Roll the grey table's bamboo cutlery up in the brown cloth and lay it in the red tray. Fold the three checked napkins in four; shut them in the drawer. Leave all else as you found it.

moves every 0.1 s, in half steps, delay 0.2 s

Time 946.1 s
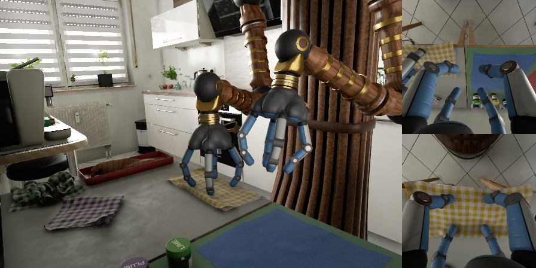C513 R504581445500600500487500401100t500440679i560500679m500560679r440501679e561531532 L537556408476595481596522484069t500544679i545500679m500456679r455500678e646532448

R505506507
hold
hold
hold
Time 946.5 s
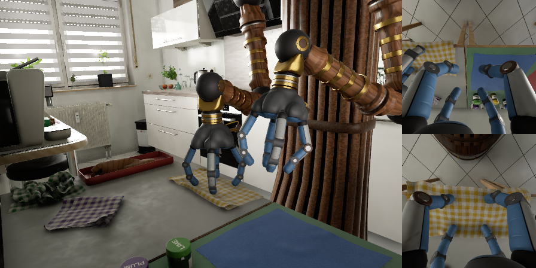C513 R505581445500600500487500401100t500440679i560500679m500560679r441500679e561531533 L537556408476595481596522484069t500544679i545500679m500456679r455500678e646532448

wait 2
R500500508500500502500t500497500i504499500m500502500r498500500 L503504505500500502500t500504500i503500500m500496500r497500500
R502492511497502503500 L507506508497500503500t500509500i509500500m500491500r491500500
R501480515495502505500i502500500r497500500 L510508512495500505500t500514500i514500500m500486500r486500500
R501472516494502507500 L509512516494502507500t500513500i514500500m500486500r486500500
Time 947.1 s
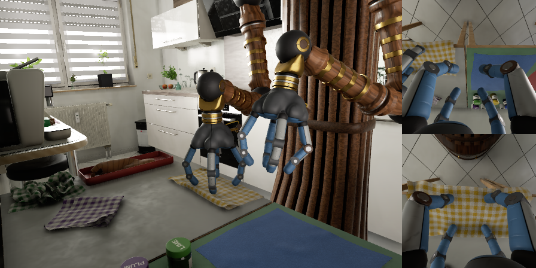C513 R505581446499600500487499401102t500439679i562500679m500561679r440499679e561531534 L537556408475595481596522484073t500547679i546500679m500454679r453500679e647532447

R499476522494502509500i499501500r499501500 L510516519494502507500
R500482527491502512500 L512518521494500507500
R499486533489502514500i499500500 L509516524496500509500e538484486
R500490539489500514500 L506516530496500509500
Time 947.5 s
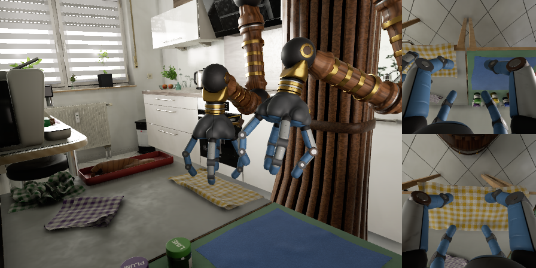C513 R504574449491599494486493401104t500438679i563500679m500561679r438500679e555534546 L540560411470592477595527482103t500561679i561500679m500439679r439500679e659528444

R501492545489500514500e449502577 L504516531494502507500
R502494549486500516500e455496578 L502516531494502507500
R501496551487500514500e455492576 L501516533494500507500
R501496551489500514500e452486572 L499514535494500507500
